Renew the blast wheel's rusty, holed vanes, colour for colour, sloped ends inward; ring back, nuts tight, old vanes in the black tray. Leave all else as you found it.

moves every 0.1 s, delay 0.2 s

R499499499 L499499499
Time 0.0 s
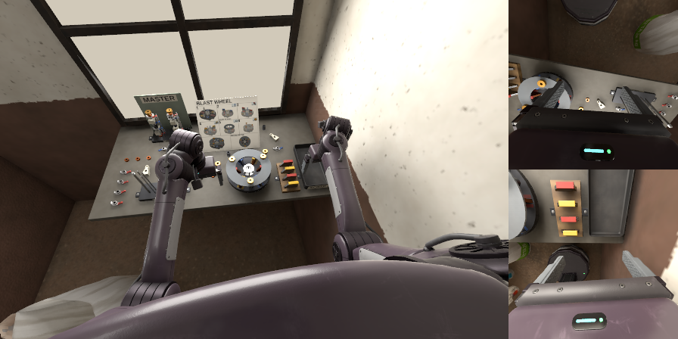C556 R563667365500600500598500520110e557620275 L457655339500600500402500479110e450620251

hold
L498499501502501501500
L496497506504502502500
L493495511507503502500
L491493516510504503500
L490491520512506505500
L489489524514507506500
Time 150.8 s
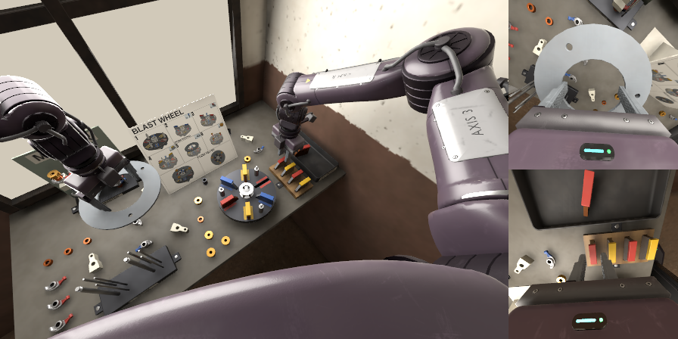C556 R528656369500600500558500418027e569545321 L411625317500600500542500591096e379529255

R501501498
hold
hold
hold
R501499499500500500473
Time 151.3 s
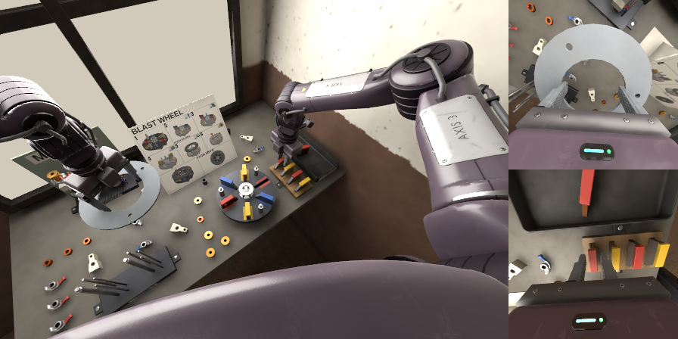C556 R528659369500600500558500419027e568546322 L411625317500600500542500591096e379529255

hold
hold
hold
hold
hold
R502497499
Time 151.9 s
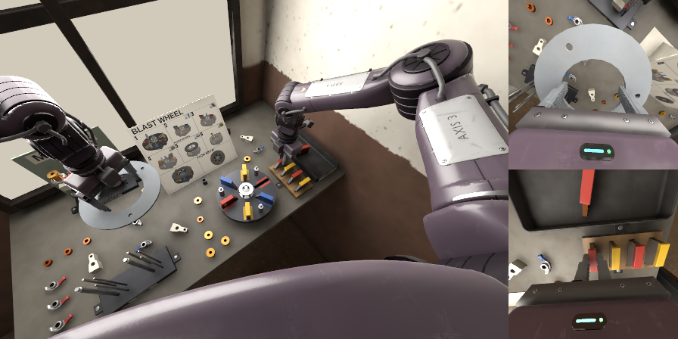C556 R528659369500600500558500419013e568546321 L411625317500600500542500591096e379529255

R502487499
R501473499501500501500
R501456498 L501496498
R500445496
R494443490
R487450481
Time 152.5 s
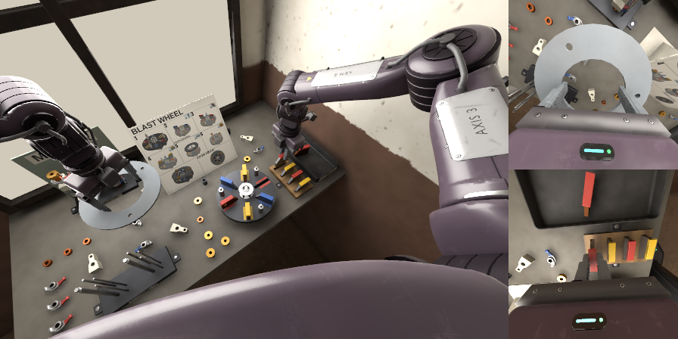C556 R528649369500600501558501419013e572540320 L411625316500600500542500591096e379529254

R475470467
R466491455
R466507454
R471518460
R483530476
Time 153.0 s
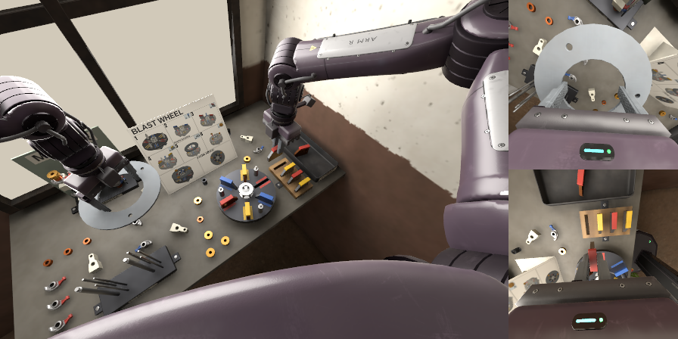C556 R517629355500600501558501419013e575529317 L411625317500600500542500591096e378529255

R495536491
R502531498
R502521499
R501510499
hold
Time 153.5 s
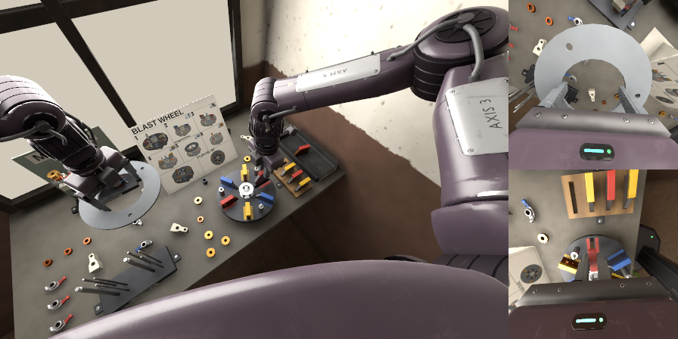C556 R509645344500600500558500418013e569538320 L411625317500600500542500591096e379529255

hold
hold
hold
hold
R502501500
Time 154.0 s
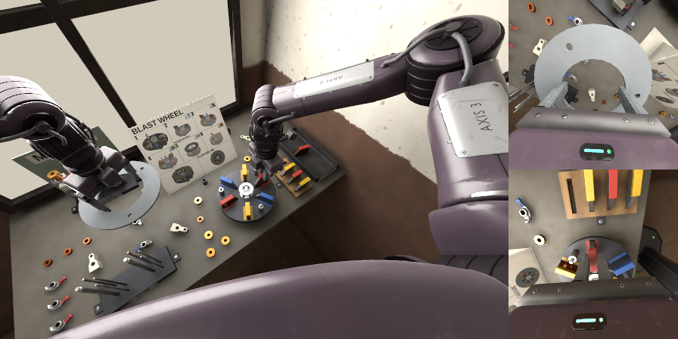C556 R509647344500600500558500419013e569539321 L411625317500600500542500591096e379529255

R502503500
R501504499
R501504499
R501504499
R502504499e494501501
